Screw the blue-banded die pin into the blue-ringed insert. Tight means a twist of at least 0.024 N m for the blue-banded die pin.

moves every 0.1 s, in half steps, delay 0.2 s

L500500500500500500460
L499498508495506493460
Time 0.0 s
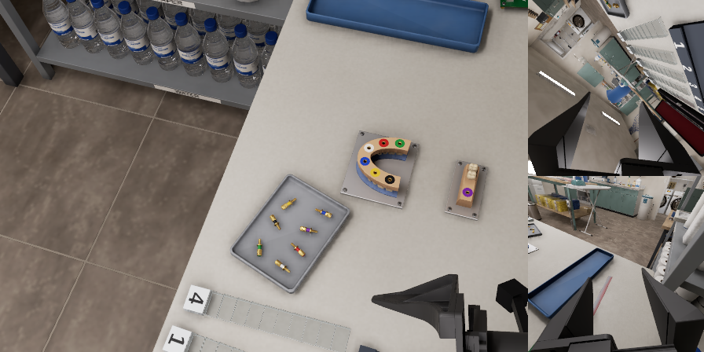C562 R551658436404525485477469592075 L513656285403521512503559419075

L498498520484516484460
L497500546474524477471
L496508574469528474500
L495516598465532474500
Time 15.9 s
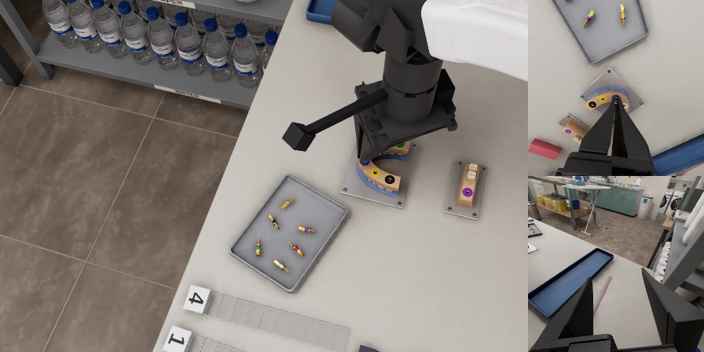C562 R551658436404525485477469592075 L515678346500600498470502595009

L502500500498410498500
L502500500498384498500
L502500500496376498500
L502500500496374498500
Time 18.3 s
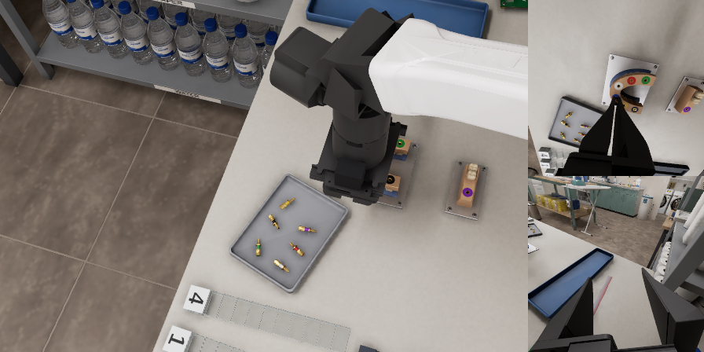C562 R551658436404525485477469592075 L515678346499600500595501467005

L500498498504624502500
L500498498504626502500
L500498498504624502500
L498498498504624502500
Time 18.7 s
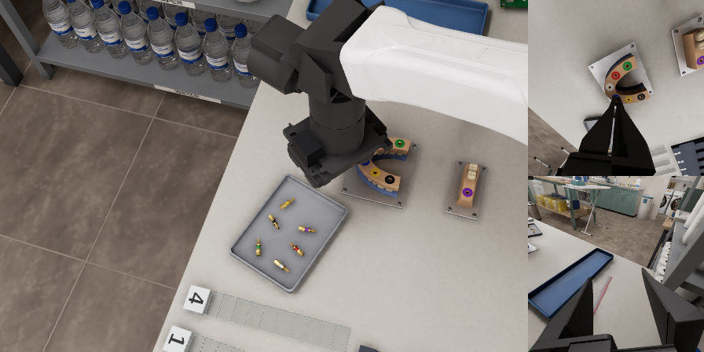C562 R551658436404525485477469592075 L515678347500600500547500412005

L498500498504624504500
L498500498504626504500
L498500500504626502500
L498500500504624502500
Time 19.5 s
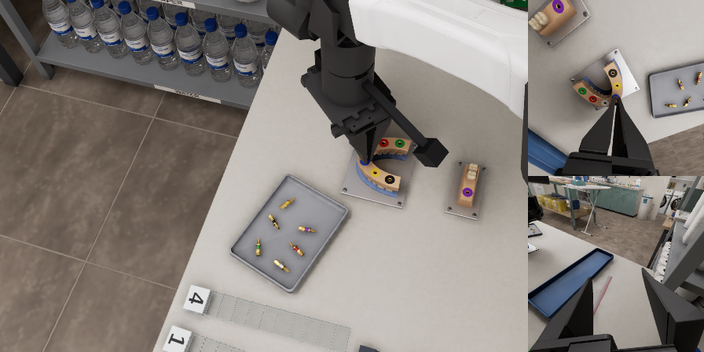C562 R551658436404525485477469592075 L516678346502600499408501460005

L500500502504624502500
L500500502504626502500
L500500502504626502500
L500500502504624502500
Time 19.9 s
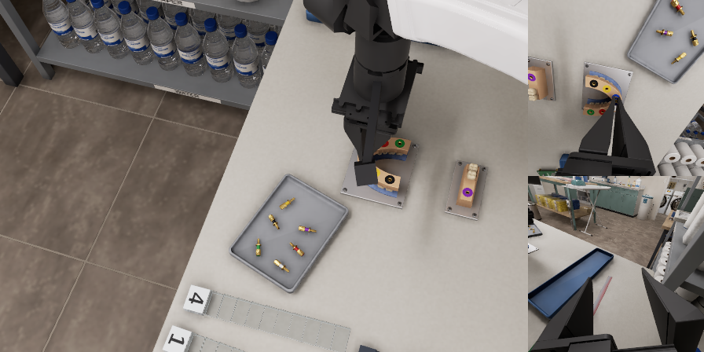C562 R551658436404525485477469592075 L515678346501600498408502540005

L500500502504616502500
L502500502504580502500
L502500502502538500500
hold
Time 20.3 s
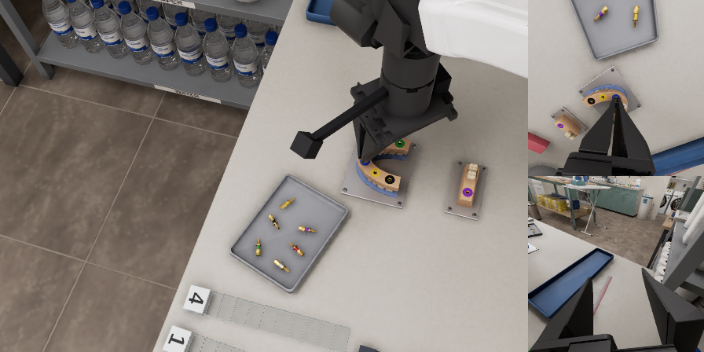C562 R551658436404525485477469592075 L515678346500600498463502593005

hold
L502498500502496500510
L500498500500486500508
L500500500498448498500
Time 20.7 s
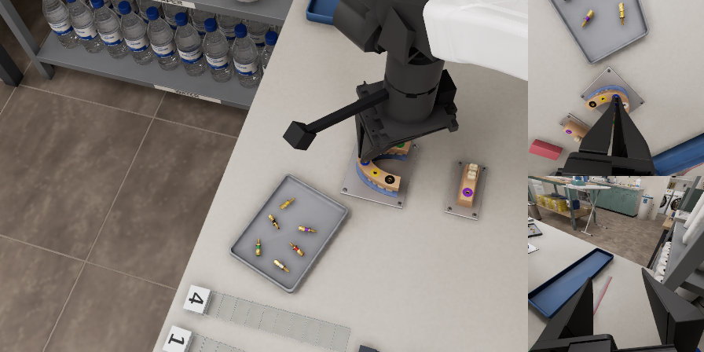C562 R551658436404525485477469592075 L515678346500600498471502596005

L500500500498408498500
L502500500498384498500
L504500500496378498500
L504500500496376498500
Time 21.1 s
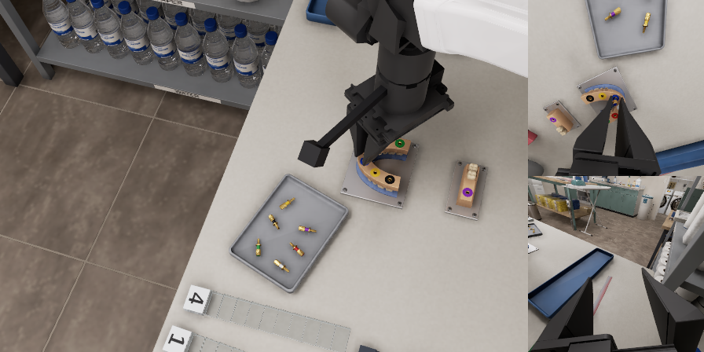C562 R551658436404525485477469592075 L515678346500600499435501576013

L504500502496374496500
L502500500496376496500
L502500500496374498500
L502500500496376498500
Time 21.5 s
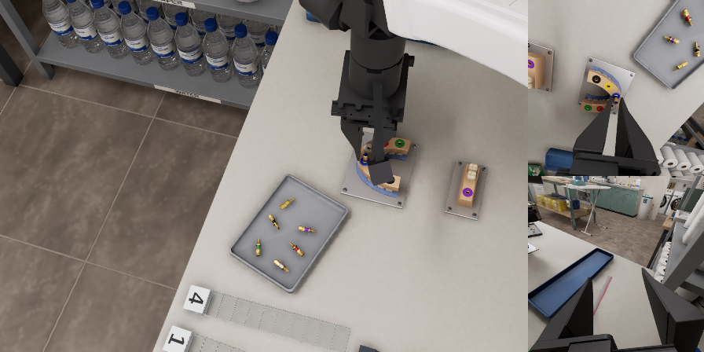C562 R551658436404525485477469592075 L516678347501600499400501505013

L502500502496374498500
L500498502496374498500
L500498502496376498500
L500500502496376498500
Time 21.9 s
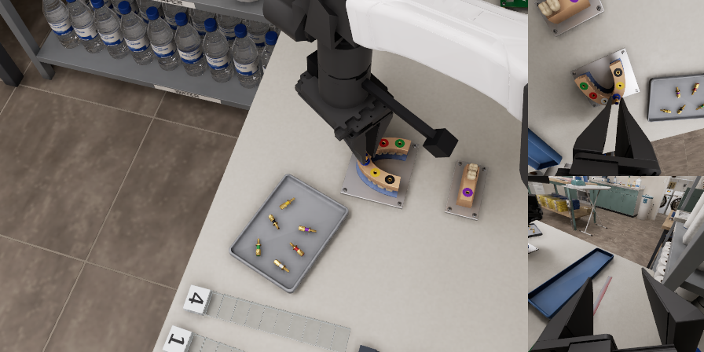C562 R551658436404525485477469592075 L516678347500600500429500430013

L500500500498376498500
L498498502498376498500
L500498502498374498500
L498500502498374498500
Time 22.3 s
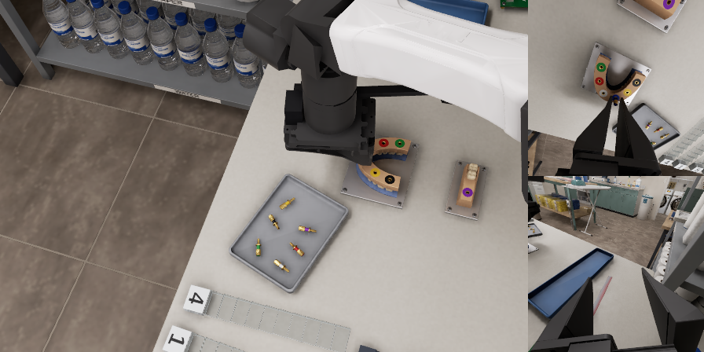C562 R551658436404525485477469592075 L515679346500600500502500400013

L498500502498376498500
L498500502496376496500
L500498500498384496487
L498500498498426498500
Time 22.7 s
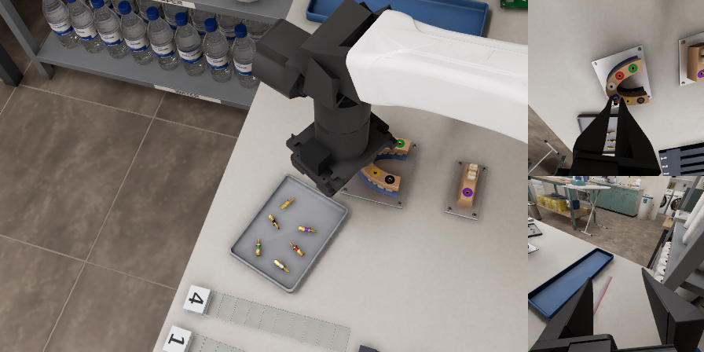C562 R551658436404525485477469592075 L515679346499600500576500434013

L500500498500478500500
L500498500500542502500
L500498498502590502500
L502498500504616502500
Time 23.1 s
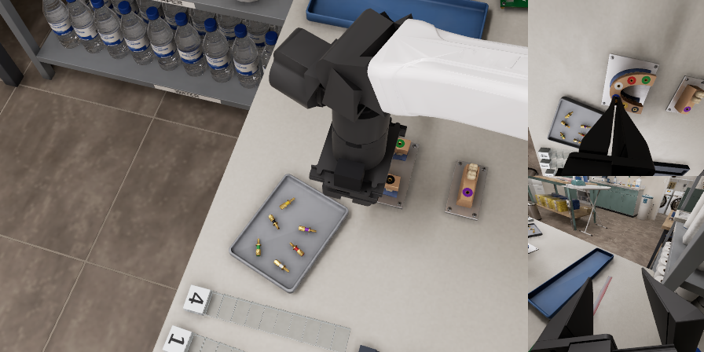C562 R551658436404525485477469592075 L515679346499600500594501467005

L502498500504624502500
L500498498504624502500
L500498498504624502500
L500500498504624502500
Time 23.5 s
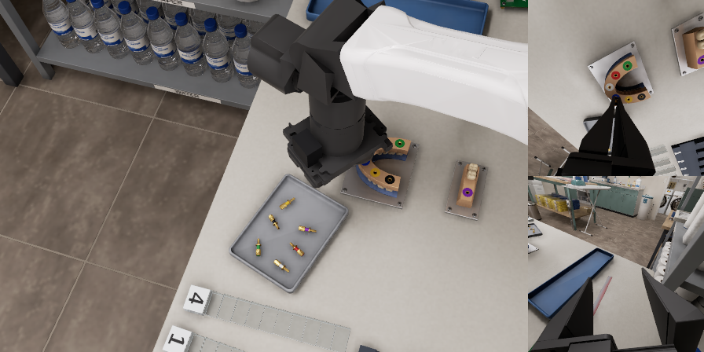C562 R551658436404525485477469592075 L515679347500600500547500412005

L498500498504624502500
L498498498504624502500
L500498500504624502500
L500498500504626502500
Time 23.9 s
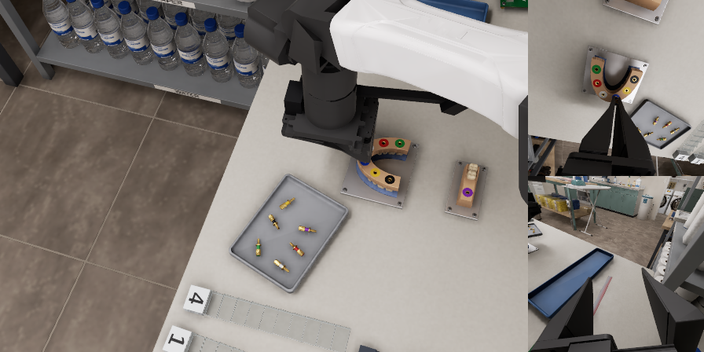C562 R551658436404525485477469592075 L515679347501600500477500403005

L498498500504624502500
L498500500504624502500
L500500500504624502500
L500500500504626504500
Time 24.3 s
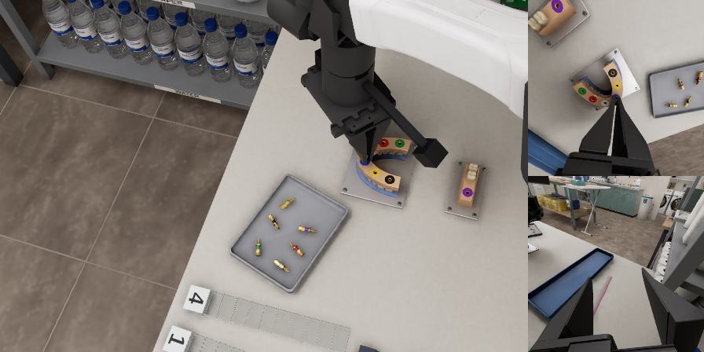C562 R551658436404525485477469592075 L516679346502600499409501460005

L498500498504624504500
L498500500504624502500
L500500500504626502500
L500498502504624502500
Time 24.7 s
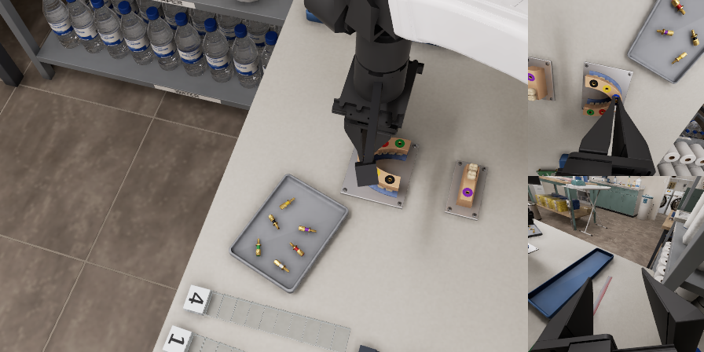C562 R551658436404525485477469592075 L516679346501600499408501540005

L500498502504618502500
L500498502502580502500
hold
hold
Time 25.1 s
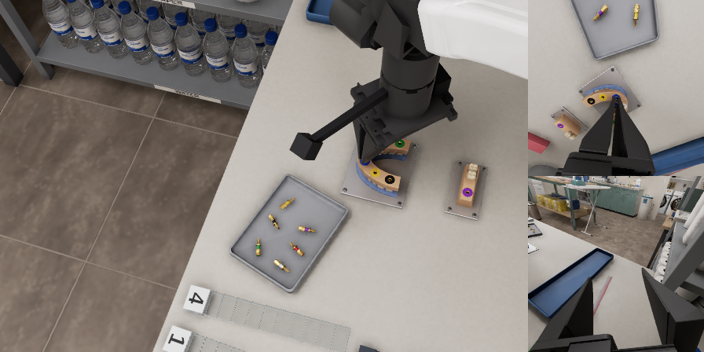C562 R551658436404525485477469592075 L515679346501600498463502593005

hold
L502498500500498502510
L502498502500488502508
L500500500500450500500
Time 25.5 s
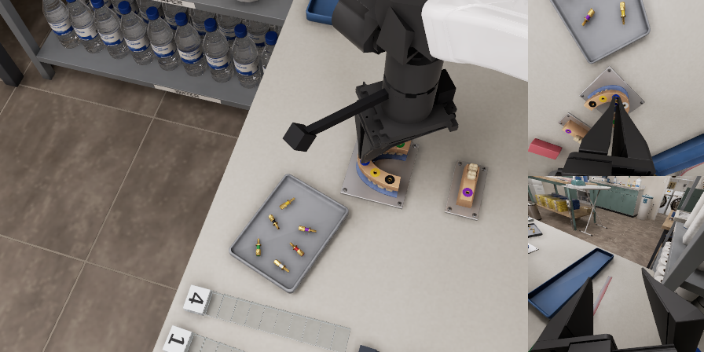C562 R551658436404525485477469592075 L515679346500600498470502595005

L498500500498408498500
L500500500496382498500
L502500500496376498500
L502500500496376498500
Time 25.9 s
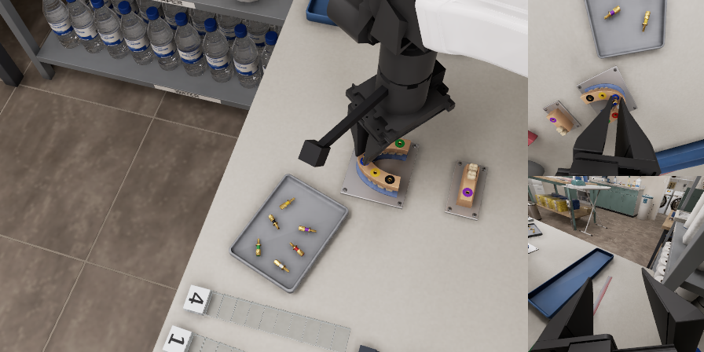C562 R551658436404525485477469592075 L515678346500600499436501577013

L502500500496376498500
L500500498496374496500
L502498500496376496500
L500498500496376498500
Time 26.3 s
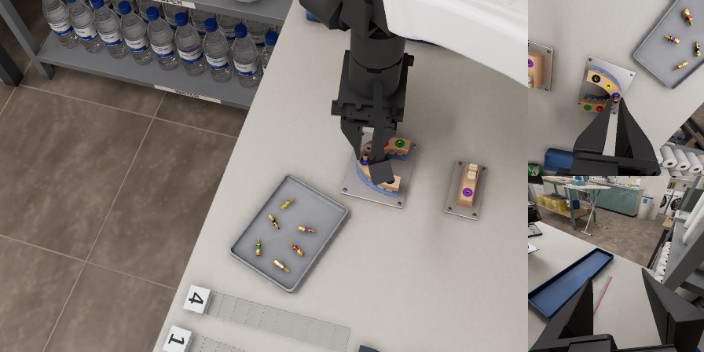C562 R551658436404525485477469592075 L516678347500600499400500505013

L500498500496374498500
L500500500496376498500
L500500500496376498500
L502502500496376498500
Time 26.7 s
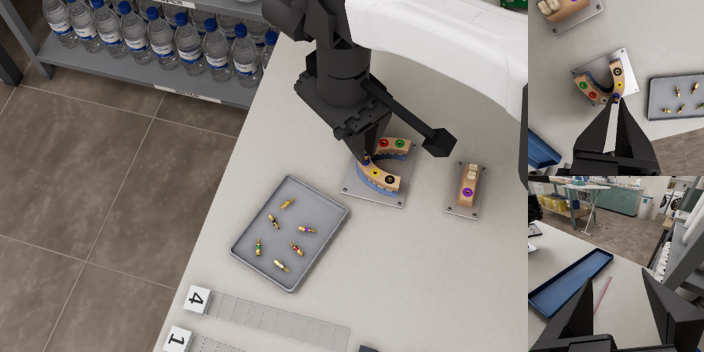C562 R551658436404525485477469592075 L515678347500600500429500430013

L500500502498376498500
L498500502498374498500
L498498502498376498500
L500498502498376498500
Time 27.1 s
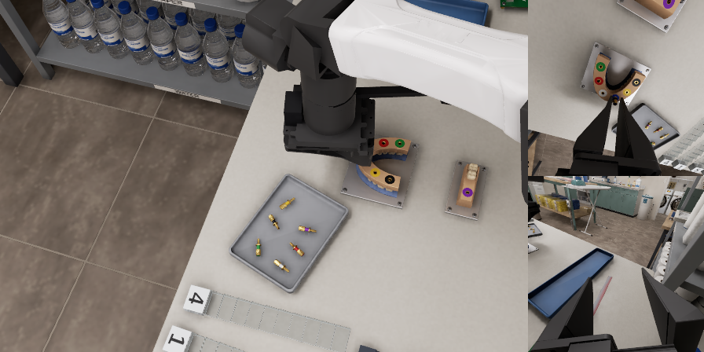C562 R551658436404525485477469592075 L515679346500600500492500400013

L500498502498376498500
L500500500496376496500
L500500500498384496488
L498500500498426498500
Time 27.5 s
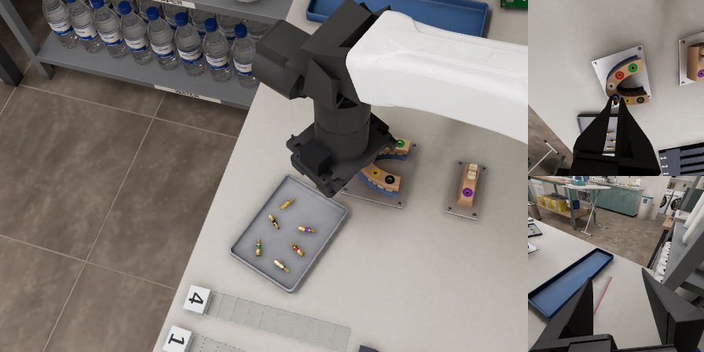C562 R551658436404525485477469592075 L515679346499600500575500434013

L500498498500478500500
L500498500500542502500
L502498500502590502500
L502498500504616502500
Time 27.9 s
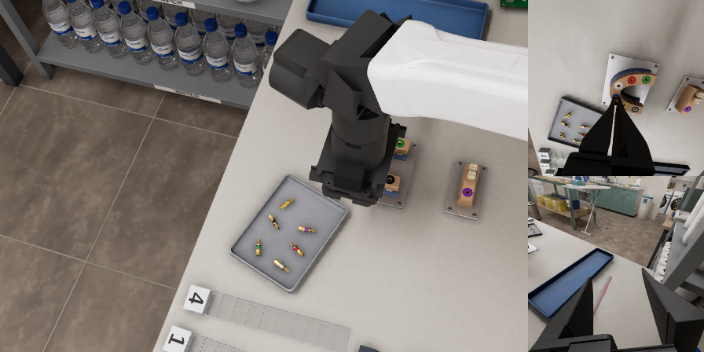C562 R551658436404525485477469592075 L515679346499600500594501467005

L502498500504624502500
L502498498504624502500
L500498498504626502500
L500498498504624502500
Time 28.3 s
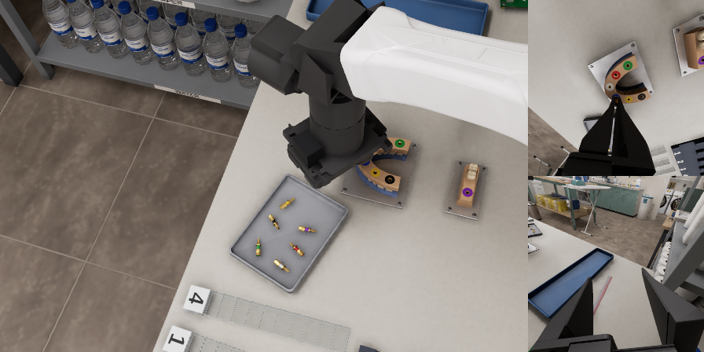C562 R551658436404525485477469592075 L515679346500600500547500412005

L500498498504626502500
L500498498504624502500
L500498498502626502500
L500498498502626502500
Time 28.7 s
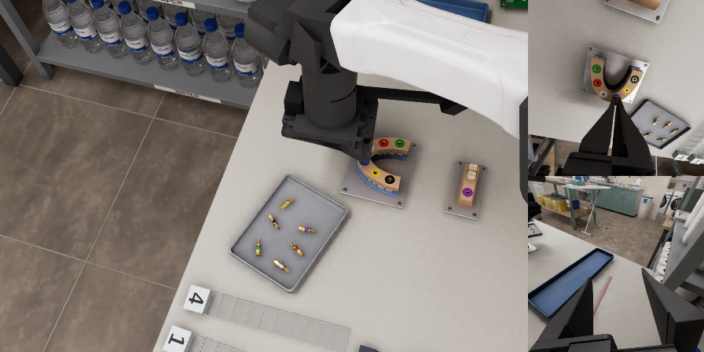C562 R551658436404525485477469592075 L515679347500600500468501405005

L500498500504626502500
L500500500504626502500
L498500498502624502500
L500500498502624502500
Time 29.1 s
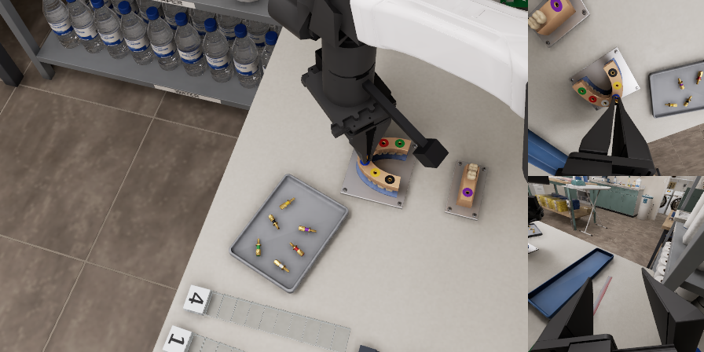C562 R551658436404525485477469592075 L515679346501600500408501460005

L500498500504624502500
L500500500504626502500
L500500502504624502500
L500498502504624504500
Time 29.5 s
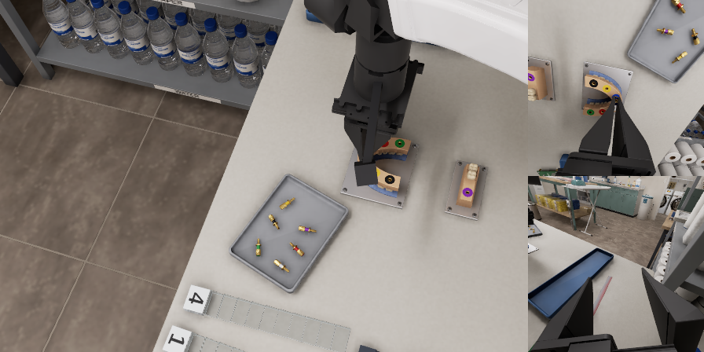C562 R551658436404525485477469592075 L516679346501600499405501530005

L500498502504618504500
L500498500502580502500
hold
hold
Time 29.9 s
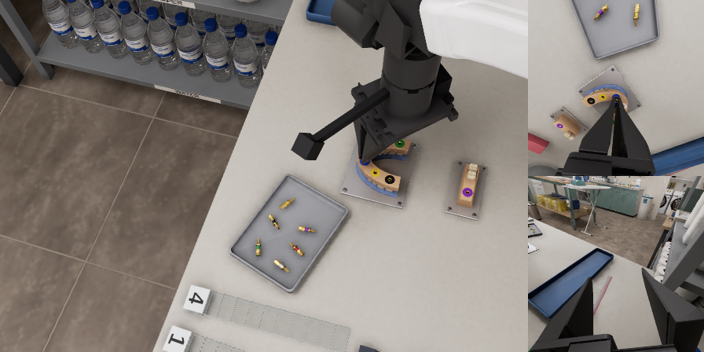C562 R551658436404525485477469592075 L515679346500600498463502593005

hold
L500498502500498500510
L500498502500488500508
L498498500500450500500
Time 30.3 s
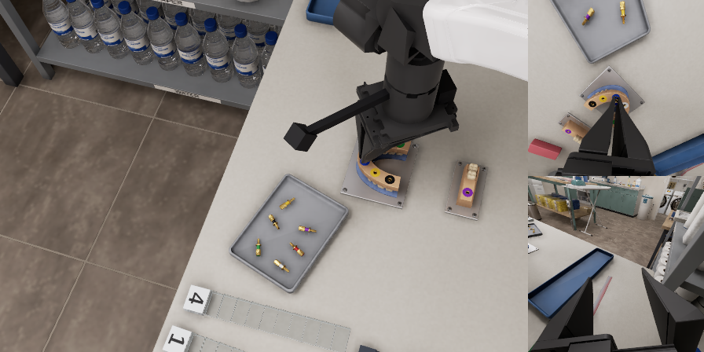C562 R551658436404525485477469592075 L515679346500600498470502595005

L500500498498408500500
L500500498496382498500
L502500498496376498500
L502500500496376498500
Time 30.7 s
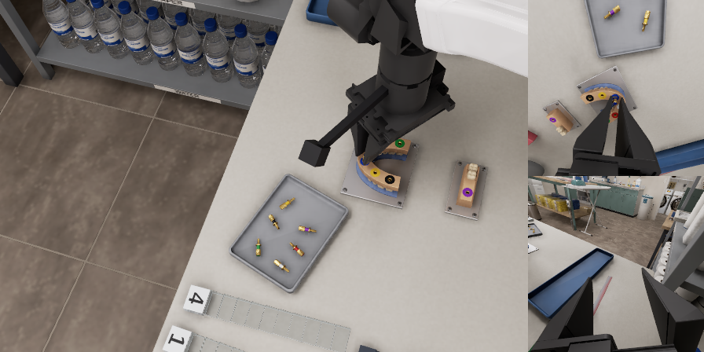C562 R551658436404525485477469592075 L515678346500600499436501577013

L502500500496374498500
L502498500496376496500
L502498500496376496500
L500500500496376498500
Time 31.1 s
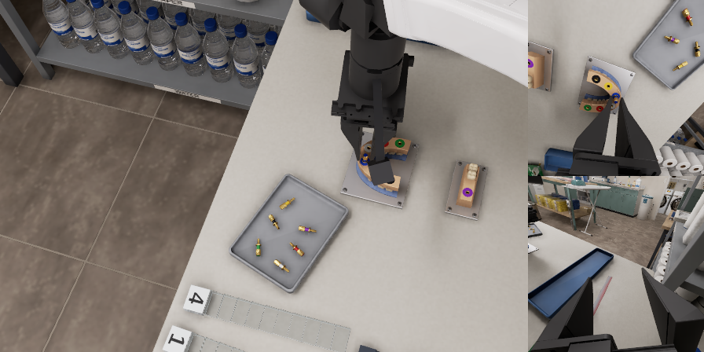C562 R551658436404525485477469592075 L516678347500600499400500505013

L500500500496376498500
L500500502496376498500
L500500502496374498500
L500500502496374498500
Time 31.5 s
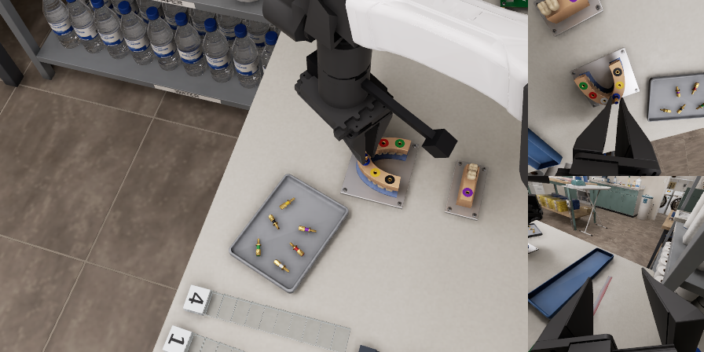C562 R551658436404525485477469592075 L515678347500600500428500430013

L500498500498376498500
L498498500498376498500
L500500502498376498500
L500500502498376498500
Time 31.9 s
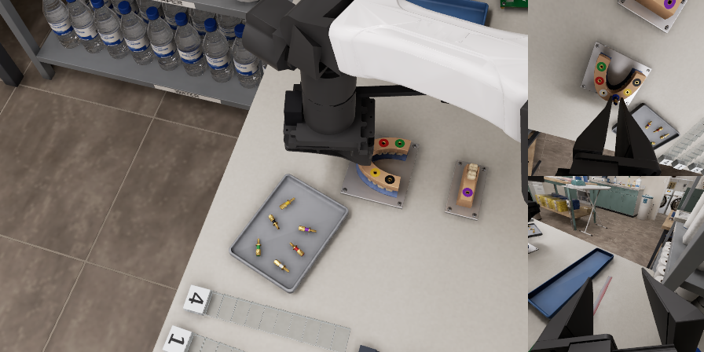C562 R551658436404525485477469592075 L515679346500600500503500400013

L498500502498376498500
L498498502498374496500
L498500502498382496487
L500500500498424498500
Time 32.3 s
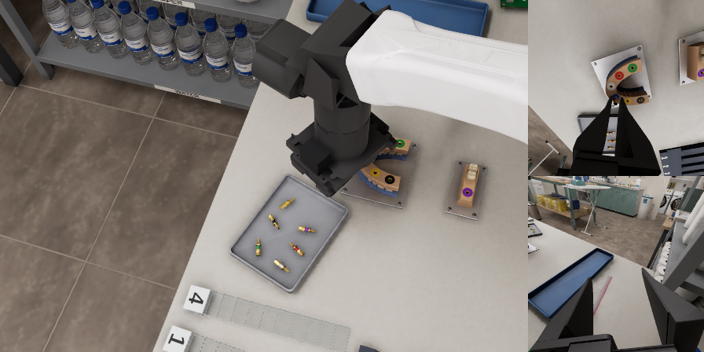C562 R551658436404525485477469592075 L515679346499600500575501434013

L498500498500478500500
L500498500500542502500
L502498500502590502500
L500498500504616502500
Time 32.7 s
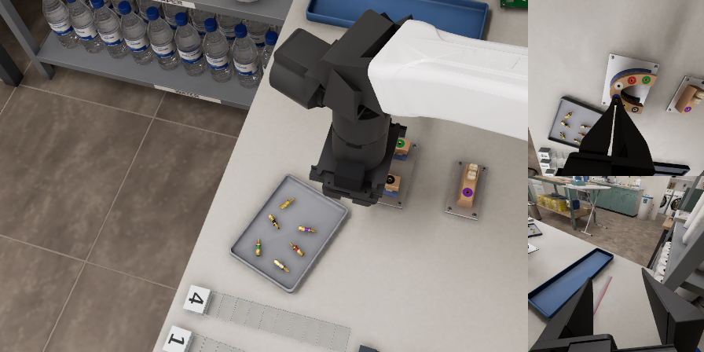C562 R551658436404525485477469592075 L515679346499600500594501467005

L502498500504624502500
L500498500504626502500
L500498498504626502500
L498498498504626502500
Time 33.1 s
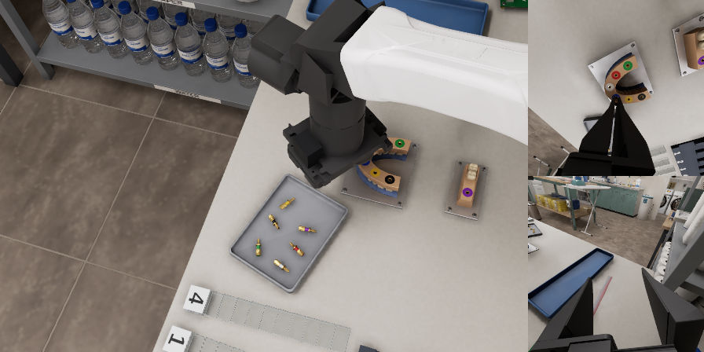C562 R551658436404525485477469592075 L515679346500600500548500412005

L498498498504624502500
L498498500504624502500
L500500500504624502500
L498498500504624502500
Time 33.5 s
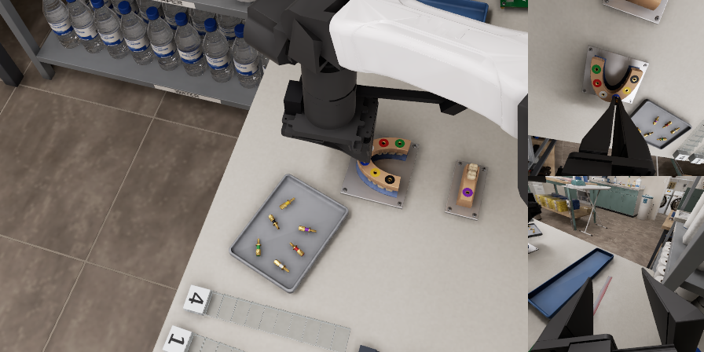C562 R551658436404525485477469592075 L515679347501600500467500406005

L498498500504624502500
L500500502504626502500
L500500500504626502500
L500500500504626504500
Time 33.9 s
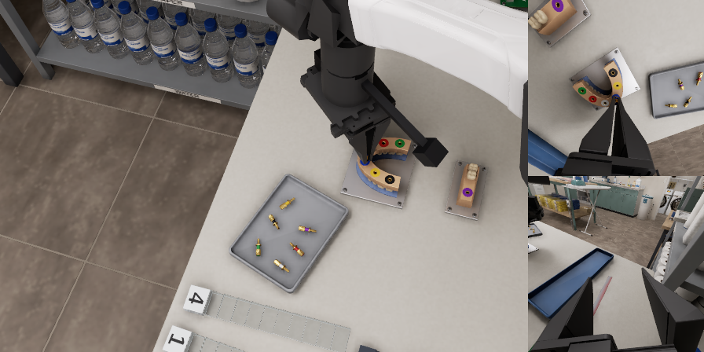C562 R551658436404525485477469592075 L515679346502600499409501459005

L500500500504624502500
L500500500504624502500
L500500502504626502500
L500500502504626502500
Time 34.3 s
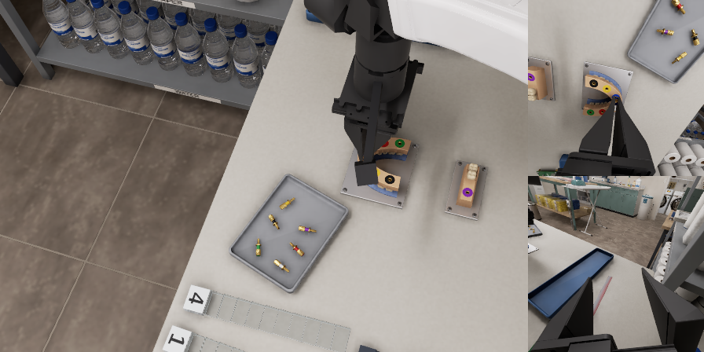C562 R551658436404525485477469592075 L516679346501600498408502540005

L500500502504618502500
L502500502504578502500
L502498502502536502500
hold
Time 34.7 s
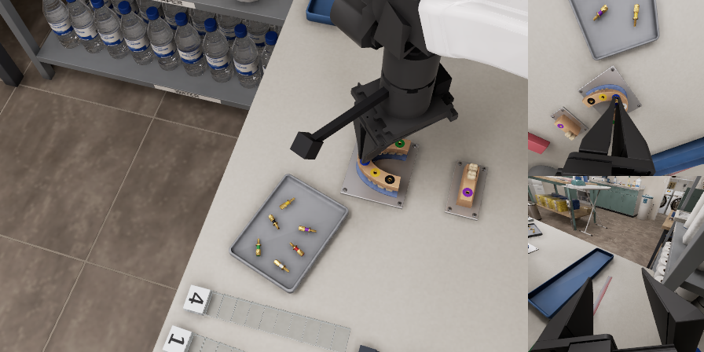C562 R551658436404525485477469592075 L515679346500600498463502593005

hold
L500500500500498500510
L500498500500486500508
L500498502500448500500
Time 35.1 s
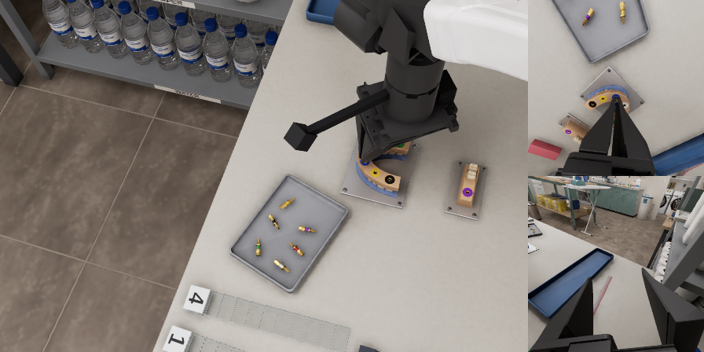C562 R551658436404525485477469592075 L515679346500600498470502595005

L500500500498408498500
L500500498496384498500
L502500498496378498500
L502500500496376498500
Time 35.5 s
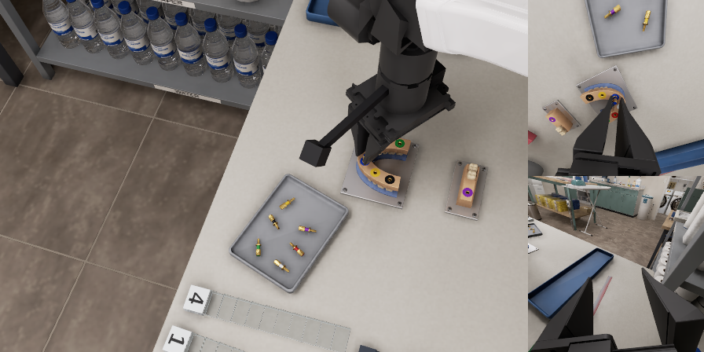C562 R551658436404525485477469592075 L515678346500600499435501576013

L502500500496374496500
L502500500496374496500
L502498500496376498500
L500498502496376498500
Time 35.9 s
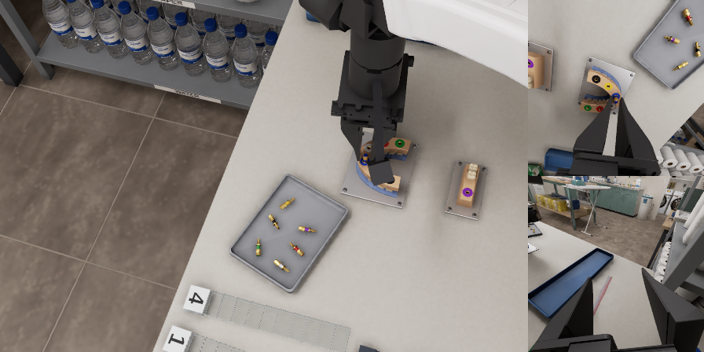C562 R551658436404525485477469592075 L516678347500600499400500505013

L500500502496374498500
L500500500496376498500
L500500500498376498500
L502500500496374496500
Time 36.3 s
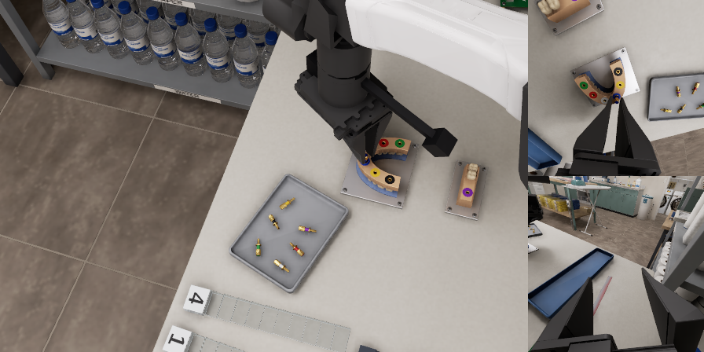C562 R551658436404525485477469592075 L515678347500600500422500438013

L500498502496374498500
L498498500496374498500
L498498500498376498500
L500500502498376498500
